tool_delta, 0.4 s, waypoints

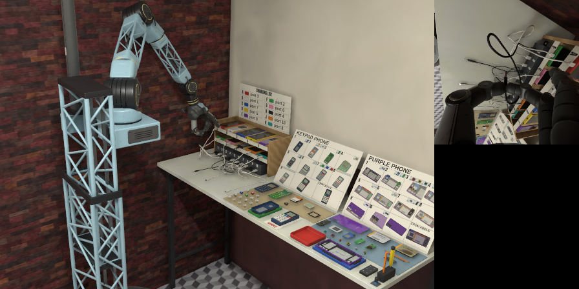R -62 867 2586, 30 95 9, 56 -25 79, 0, tips 0 -14 158, 30 95 177, 0 9 161, -30 94 177. Camera 1063, 0 34 94, 100 -1 0

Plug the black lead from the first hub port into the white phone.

R483530511481506583501t500510494i500500500m500486491r500500500
